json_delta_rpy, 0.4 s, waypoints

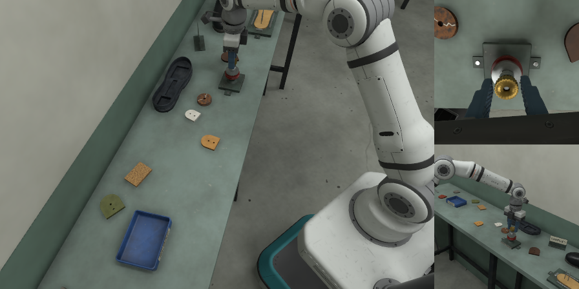R 701 1 102, -1 0 -100, 68 -73 0, 36. Camera 105 509 736, 46 -33 -82, -60 -80 -1

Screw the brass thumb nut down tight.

{"arm": {"position": {"x": -1.0, "y": -0.8, "z": -0.3}, "rotation": {"roll": 0.2, "pitch": -0.2, "yaw": 53.4}}}
